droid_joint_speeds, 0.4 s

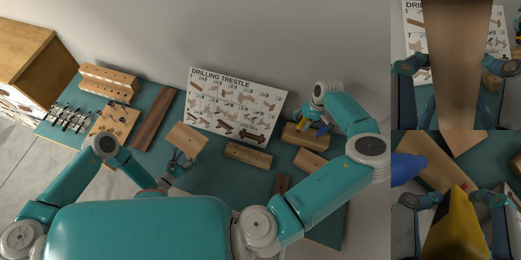R joints 77 84 -99 73 -70 68 113, 454 -583 166, -1 0 -100, 40 91 -1, 51, tips 0 -32 123, 32 0 123, 0 32 123, -33 0 123. L joints 79 -1 -129 100 -28 -95 -90, 369 -95 121, 79 -62 0, -44 -56 71, 79, tips 0 47 123, 45 0 122, 0 -45 122, -48 0 123. Torso joints 568. Base. Camera 28 -166 1025, 44 4 -90, -4 -100 -7

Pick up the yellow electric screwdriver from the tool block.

[0.00, 0.00, 0.00, 0.00, 0.00, 0.00, 0.00, 0.70, 0.000, 0.012, 0.000, -0.014, 0.000, 0.000, 0.000, -0.014, 0.000, 0.011, 0.000, 0.000, 0.00, 0.00, 0.00, 0.00, 0.00, 0.00, 0.00, 0.49, 0.000, 0.000, 0.000, 0.000, 0.000, 0.000, 0.000, 0.000, 0.000, 0.000, 0.000, 0.000, 0.000, 0.000, 0.000, 0.000]
